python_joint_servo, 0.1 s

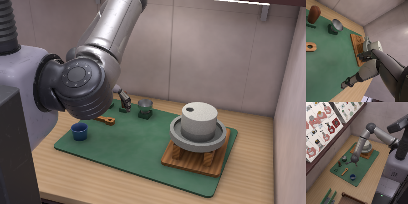R joints 119 5 40 108 98 76 -33, 419 -68 145, -15 -7 -99, 45 -89 0, 81, tips 13 -10 103, 18 88 105, 3 89 105, -10 90 102. Torso joints 845. Base. Camera -488 -460 764, 82 23 -52, 28 -96 2
arm.servo_j([2.080, 0.083, 0.703, 1.884, 1.714, 1.332, -0.573])
arm.gripper.move(0.081)
arm.move_thumb(0.013, -0.010, 0.103)
arm.move_index(0.018, 0.088, 0.105)
arm.move_middle(0.003, 0.089, 0.105)
arm.move_ring(-0.010, 0.090, 0.102)
torso.move(0.845)
base.move(0.000, 0.000, 0.000)

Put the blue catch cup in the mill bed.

arm.servo_j([1.972, -0.094, 0.767, 1.739, 1.726, 1.361, -0.585])
arm.move_thumb(0.013, -0.011, 0.103)
arm.move_index(0.018, 0.090, 0.104)
